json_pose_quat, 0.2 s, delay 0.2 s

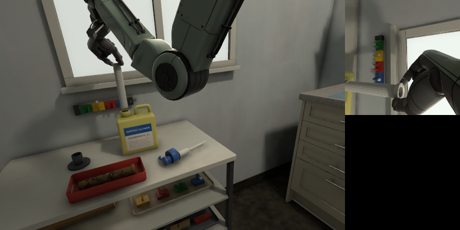R 694 -20 404, 20 -61 -77, 95 31 0, 19, tips 19 29 149, 20 82 150, 8 53 76, -13 51 67. Camera 2 300 414, 71 -62 -33, -68 -73 -8
{"arm": {"position": [0.694, -0.020, 0.404], "rotation": [0.278, 0.551, 0.761, -0.198], "gripper": 0.019, "thumb": [0.019, 0.029, 0.149], "index": [0.020, 0.082, 0.150], "middle": [0.008, 0.053, 0.076], "ring": [-0.013, 0.051, 0.067]}}

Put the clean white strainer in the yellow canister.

{"arm": {"position": [0.694, -0.019, 0.387], "rotation": [0.278, 0.551, 0.762, -0.198], "gripper": 0.004, "thumb": [0.021, 0.049, 0.143], "index": [0.023, 0.063, 0.145], "middle": [0.008, 0.053, 0.077]}}
